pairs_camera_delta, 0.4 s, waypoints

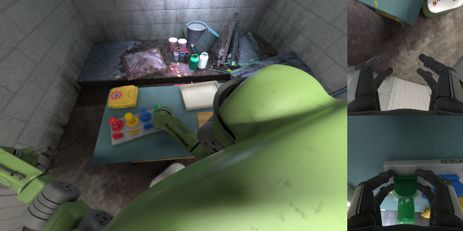R -73 59 812, -10 22 97, -94 29 -16, 44, tips 19 -30 146, 18 30 146, -18 32 147, -18 -32 147. L -628 238 593, 0 48 88, 39 81 -44, 57, tips 19 36 147, 18 -37 147, -18 -37 147, -18 36 147. Base. Head -37 60. Camera 792, 0 -49 -87

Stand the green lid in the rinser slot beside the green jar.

R: position x=+0 y=+3 z=+3 rotation rx=+3.0 ry=-0.8 rz=+0.5 grip=+1 thumb thumb_x=+0 thumb_y=+0 thumb_z=+0 index index_x=+0 index_y=+0 index_z=+0 middle middle_x=+0 middle_y=-26 middle_z=-8 ring ring_x=+0 ring_y=+26 ring_z=-8 | L: position x=+0 y=+0 z=+0 grip=-1 thumb thumb_x=+0 thumb_y=+1 thumb_z=+0 index index_x=+0 index_y=+0 index_z=+0 middle middle_x=+0 middle_y=+0 middle_z=+0 ring ring_x=+0 ring_y=+1 ring_z=+0 | base forward=+0 left=+0 turn_left=+0.0
